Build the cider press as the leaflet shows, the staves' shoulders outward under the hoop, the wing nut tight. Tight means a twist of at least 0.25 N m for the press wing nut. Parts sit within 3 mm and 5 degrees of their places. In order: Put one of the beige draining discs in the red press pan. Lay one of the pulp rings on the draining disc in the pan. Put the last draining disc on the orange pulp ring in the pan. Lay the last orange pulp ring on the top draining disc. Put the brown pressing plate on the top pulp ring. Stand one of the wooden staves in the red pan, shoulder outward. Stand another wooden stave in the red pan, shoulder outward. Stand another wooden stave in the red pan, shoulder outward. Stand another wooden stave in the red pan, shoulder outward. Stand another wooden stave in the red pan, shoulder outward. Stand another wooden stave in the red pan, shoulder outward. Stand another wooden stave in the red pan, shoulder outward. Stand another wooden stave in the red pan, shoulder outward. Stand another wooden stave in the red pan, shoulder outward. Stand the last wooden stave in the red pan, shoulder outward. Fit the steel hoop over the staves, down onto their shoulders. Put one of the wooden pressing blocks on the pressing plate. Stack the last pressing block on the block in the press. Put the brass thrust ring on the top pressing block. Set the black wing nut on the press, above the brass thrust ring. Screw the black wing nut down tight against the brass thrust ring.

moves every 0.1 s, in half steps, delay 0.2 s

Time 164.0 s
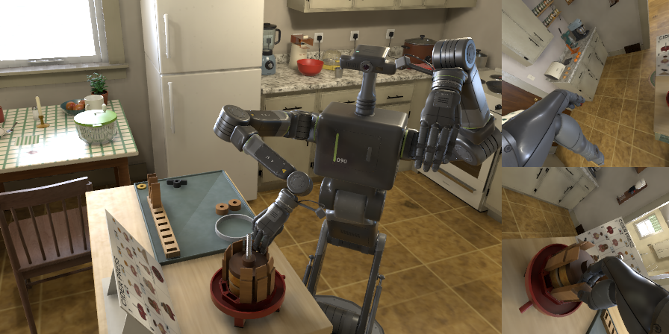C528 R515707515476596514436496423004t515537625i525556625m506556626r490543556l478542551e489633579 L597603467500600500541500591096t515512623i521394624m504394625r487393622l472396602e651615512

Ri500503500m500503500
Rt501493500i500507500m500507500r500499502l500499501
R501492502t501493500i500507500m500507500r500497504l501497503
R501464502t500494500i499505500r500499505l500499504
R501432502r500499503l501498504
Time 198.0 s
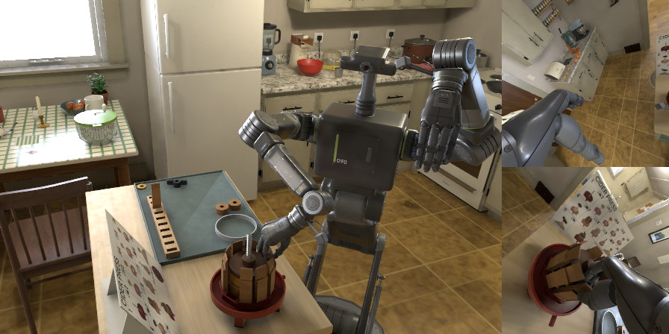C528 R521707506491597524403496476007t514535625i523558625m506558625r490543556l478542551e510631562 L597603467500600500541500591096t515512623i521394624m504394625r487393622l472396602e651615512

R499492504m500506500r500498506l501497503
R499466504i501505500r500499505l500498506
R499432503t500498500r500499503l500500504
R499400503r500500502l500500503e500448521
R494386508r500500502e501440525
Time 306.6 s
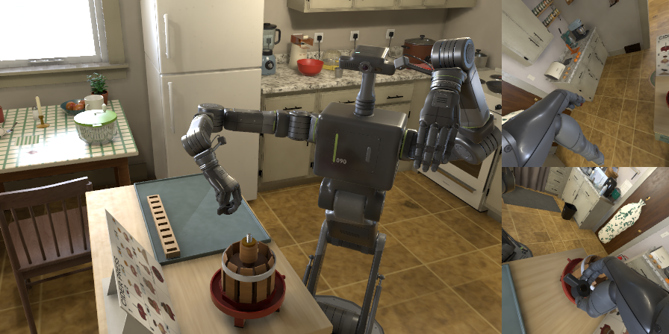C528 R490683532500600500586500448024t516527624i524567625m507565625r490543556l478542550e469646621 L597603467500600500541500591096t515512623i521394624m504394625r487393622l472396602e651615512

R545464415498484501500
R536470434498488501500
R521482466498492501500
R509492489
hold
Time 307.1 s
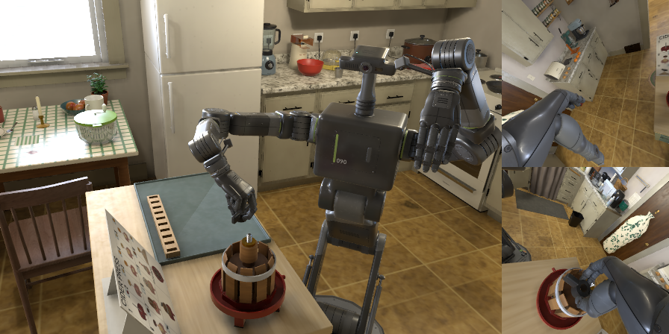C528 R498677515500600500591500458024t516527624i524567625m507565625r490543556l478542550e476641598 L597603467500600500541500591096t515512623i521394624m504394625r487393622l472396602e651615512

hold
hold
hold
hold
R501498504
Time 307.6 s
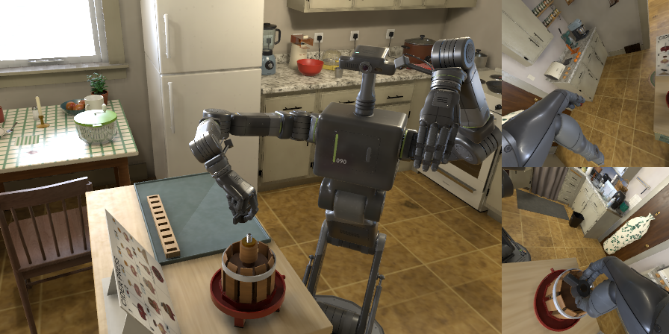C528 R498677516500600500591500458024t516527624i524567625m507565625r490543556l478542550e476641598 L597603467500600500541500591096t515512623i521394624m504394625r487393622l472396602e651615512

R502498506
hold
hold
hold
hold
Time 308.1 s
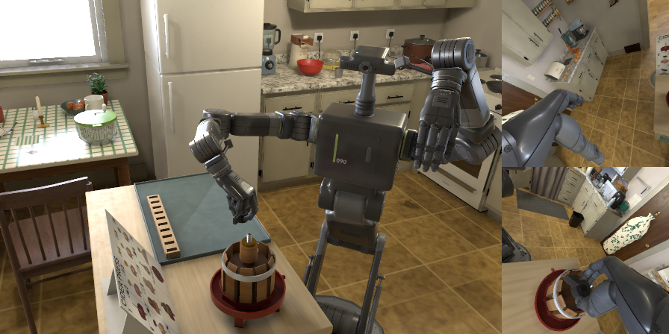C528 R498678516500600500591500458024t516527624i524567625m507565625r490543556l478542550e475641599 L597603467500600500541500591096t515512623i521394624m504394625r487393622l472396602e651615512

R511490482502492499500
R519482461501482497500
R529480439501474497500
R534486433501470497500
R528504449501478497500
R519520473
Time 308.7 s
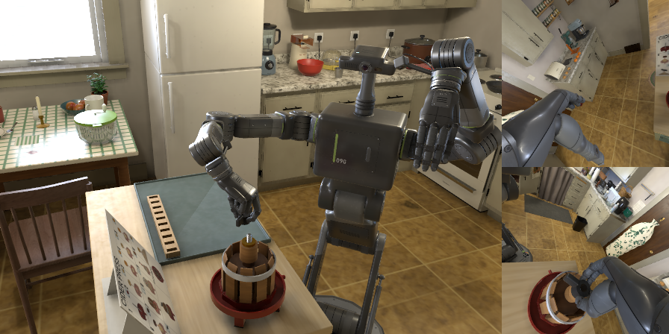C528 R501675508501600501595499469024t516527624i524567625m507565625r490543556l478542550e484641584 L597603467500600500541500591096t515512623i521394624m504394625r487393622l472396602e651615512

R505526494
R501520502e501504497
R499516504
R501512502
R503512501
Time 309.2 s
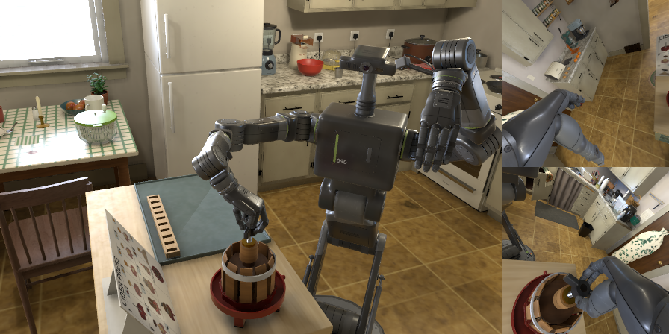C528 R504680502502600501597498476024t516527624i524567625m507565625r490543556l478542550e487642579 L597603467500600500541500591096t515512623i521394624m504394625r487393622l472396602e651615512

R503508501
R503506501
R504504501
hold
hold
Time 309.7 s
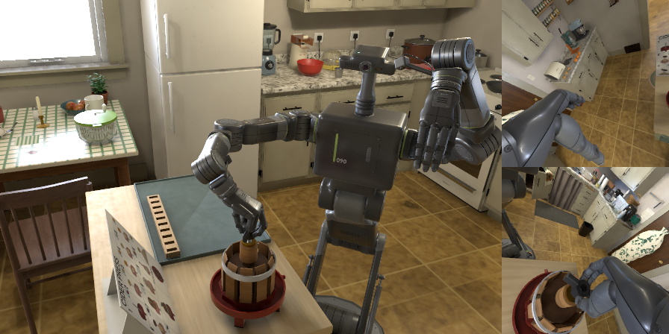C528 R503682502502600501597498476024t516527624i524567625m507565624r490543556l478542550e487643579 L597603467500600500541500591096t515512623i521394624m504394625r487393622l472396602e651615512

Rt501524492i499489497m499490497
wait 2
R503502501500514500500
R503502501500530500500
R503500501500540500500
R503500501500542500500
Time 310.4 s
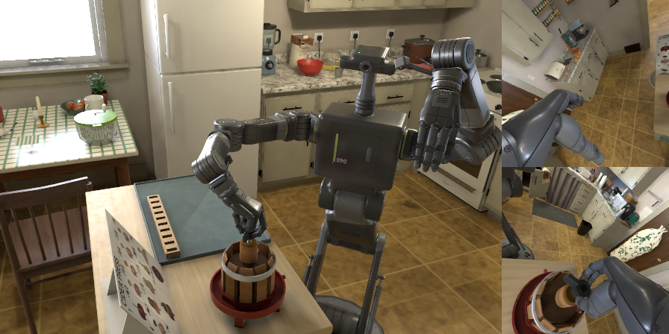C528 R504682502502600501594498465023t514527624i524567625m506564625r490543556l478542550e485643582 L597603467500600500541500591096t515512623i521394624m504394625r487393622l472396602e651615512

R503502501500542500500
R503502501500544500500e477490541
R503502501500544500500
R503500501500544500500
R503500501499542498500
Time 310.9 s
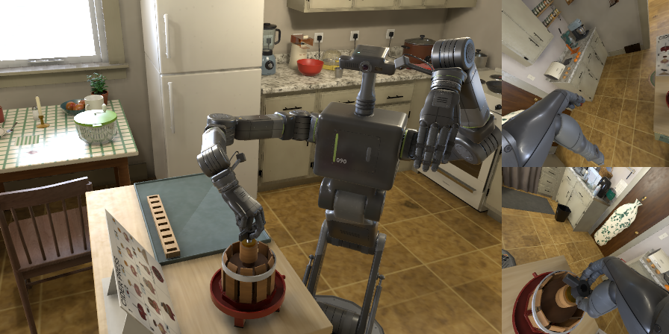C528 R503682503502600500578499438023t514527624i524566625m506564625r490543556l478542550e479642591 L597603467500600500541500591096t515512623i521394624m504394625r487393622l472396602e651615512

R501500502497542499500
R501502502498542501500t504524492e489482531
R503500501500542500500
R503500501500528500500
hold
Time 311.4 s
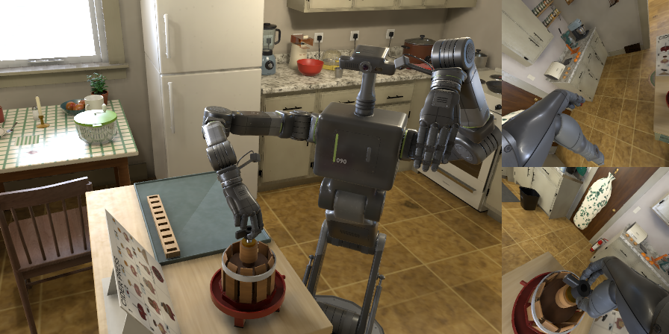C528 R503682503502600499552498415023t514527624i524566625m506564625r490543556l478542550e476638599 L597603467500600500541500591096t515512623i521394624m504394625r487393622l472396602e651615512

hold
hold
R502502499t503519495i498492498m500493497
Rt501506498i499497499m500497499
Rt500499500i500501500m500501500
Rt500499500
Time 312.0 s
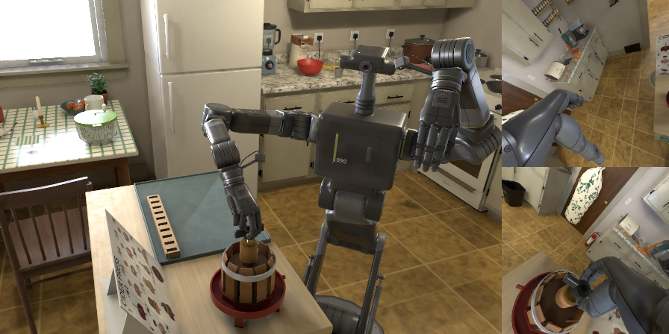C528 R503682503502600499548498412024t515526624i524567625m506564625r490543556l478542550e476638600 L597603467500600500541500591096t515512623i521394624m504394625r487393622l472396602e651615512

Rt500499500i500502500m500502500
Rt500499500i500503500m500503500
Rt500496500i500506500m500508500r500499501l500499501
Rt501494500i500506500m500509500r500499502l501497503
Rr500498506l500499504
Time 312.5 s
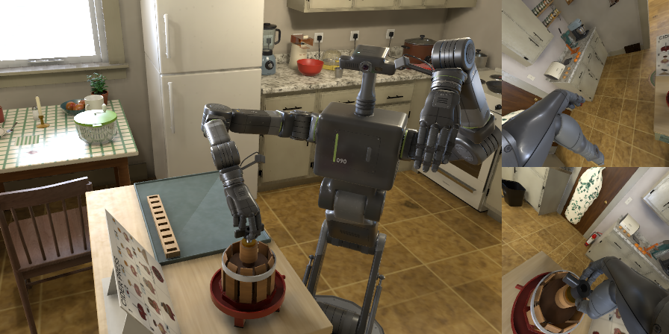C528 R503683502502600499548498412032t514523624i524571625m506568625r490543556l478542551e476638599 L597603467500600500541500591096t515512623i521394624m504394625r487393622l472396602e651615512

Rt501497500r500499504l501498504
Rl501499505
Rr500498503l501499504
Rt500501500r500498503l500500503
Rr500499503l500500502
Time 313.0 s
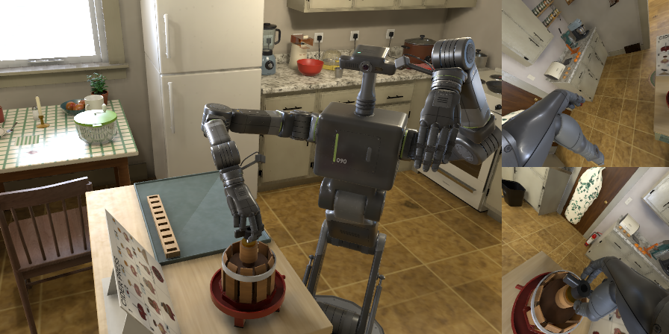C528 R503683502502600499548498412042t515518624i524575625m506575625r490541561l479539556e476638600 L597603467500600500541500591096t515512623i521394624m504394625r487393622l472396602e651615512

Rr500500502
hold
R503496503r500501501
R501486502r500501501
R501474502
R503468501
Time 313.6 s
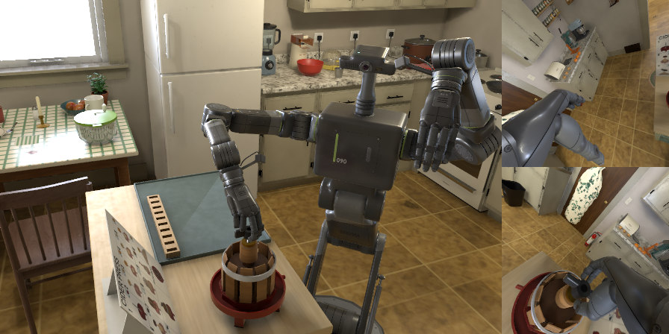C528 R503682503502600499548498412041t515519624i524575625m506575625r490540565l478539559e476638600 L597603467500600500541500591096t515512623i521394624m504394625r487393622l472396602e651615512

R503472503
R503482501
hold
R503496501
hold
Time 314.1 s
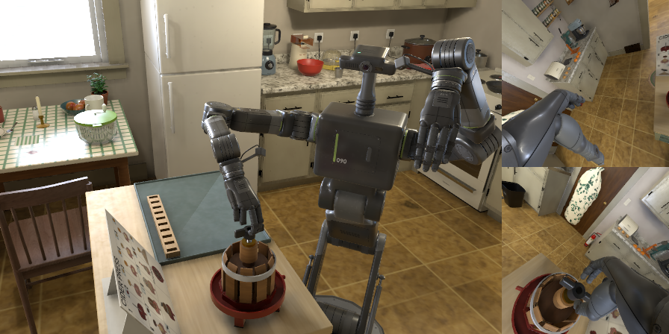C528 R503678503502600499548498412041t515519624i524575625m506575625r490540566l478539559e476636599 L597603467500600500541500591096t515512623i521394624m504394625r487393622l472396602e651615512

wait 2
Ri499501501
Rt515507501i500512501m500505501r500500502
Rt540526494i502534496m500521503r500500517l501498505
Rt552547478i503555481m500548498r496526548l497507529
Rt538562461i502550476m499561485r492578547l488543544
Rt503564454i500532479m498549480r492598517l477576525
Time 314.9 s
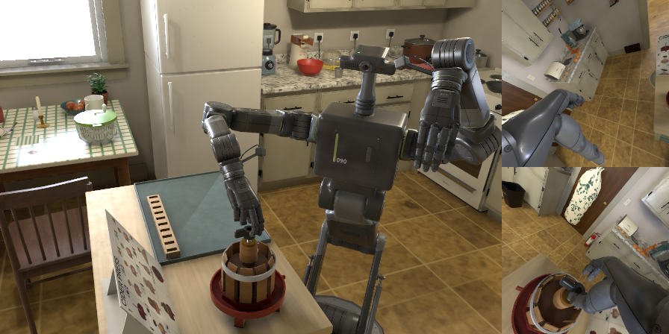C528 R503677503502600499548498412048t553540620i526608621m506597628r490540586l481538568e476636600 L597603467500600500541500591096t515512623i521394624m504394625r487393622l472396602e651615512

Rt486544468i500515487m498526484r496577488l482572501
Rt489519485i500505495m499511491r500533482l495546483
Rt495501501i497491509m500499500r501510492l500513491
Rt498486510i491461525m499463517r501482511l502498502
Rt489472514i491428527m500414505r504429513l506463515
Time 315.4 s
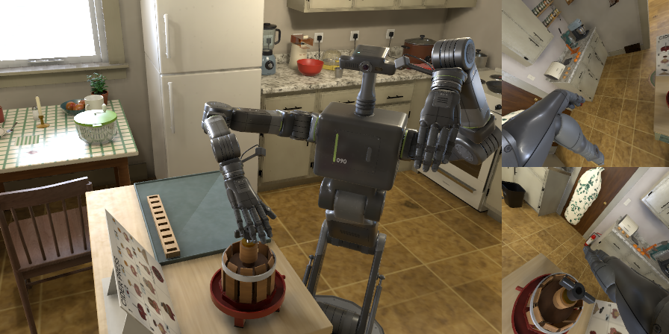C528 R503677503502600499548498412026t559602575i526639601m504647608r483640603l459619589e476636600 L597603467500600500541500591096t515512623i521394624m504394625r487393622l472396602e651615512

Rt477460508i495423515m502406470r507403480l515429498
Rt469456496i500441500m503436450r506424454l516429469
Rt475468493i501471496r504468452l506457457
Rt485481496i500492498
Rt494496497i500496499m500500496r500500492l504500490
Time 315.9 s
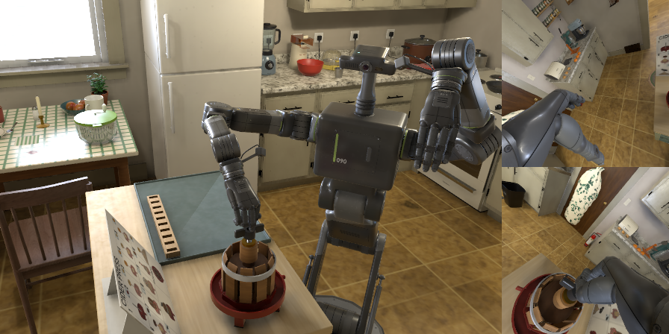C528 R503677503502600499548498412000t526548583i518550625m506544577r490540571l476538566e476636600 L597603467500600500541500591096t515512623i521394624m504394625r487393622l472396602e651615512

R502498499t498498498i500498499r500500497l502500497
R500496487490500495500t499499498m500500499l501500499
R500494473478498490500
R498494467471496486500t499500500
R499498469471494486500
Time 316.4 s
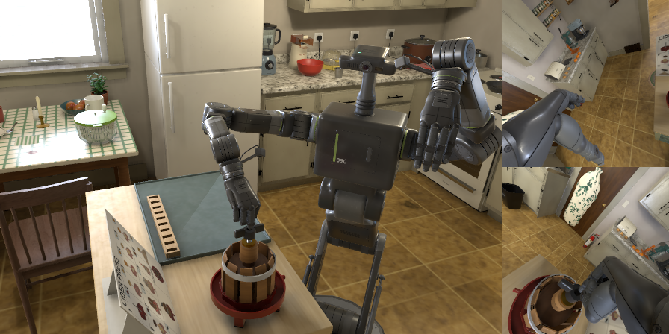C528 R503677500505600493548491413000t522544580i518546624m506544574r490540566l478539560e476638600 L597603467500600500541500591096t515512623i521394624m504394625r487393622l472396602e651615512

R499514477480496489500e495528504
R496528489489498493500
R478524505495500497500
R459512523
R455500543
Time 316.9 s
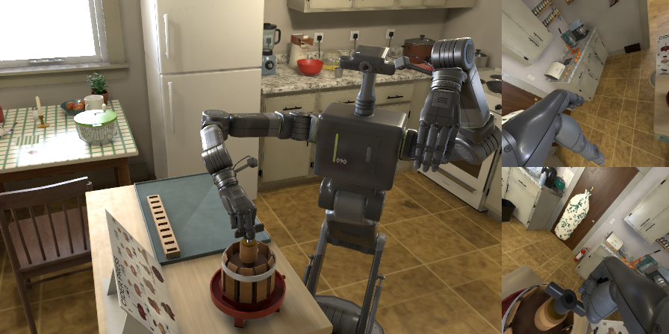C528 R500681495513597478549474417000t521544580i518545624m506544574r490540566l478539560e474645601 L597603467500600500541500591096t515512623i521394624m504394625r487393622l472396602e651615512

R470500559
R493498567
R518498566e486496557
R543498552e492492540
R560498532e498486520
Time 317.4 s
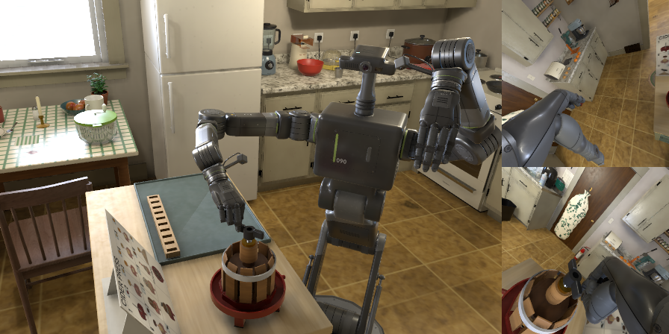C528 R497681509513597477549474417000t521544580i518546624m506544574r490540566l478539560e470646614 L597603467500600500541500591096t515512623i521394624m504394625r487393622l472396602e651615512

R569498506
R566500482i499503501
R554498458i499503501
R537498445
R510498438i499504501
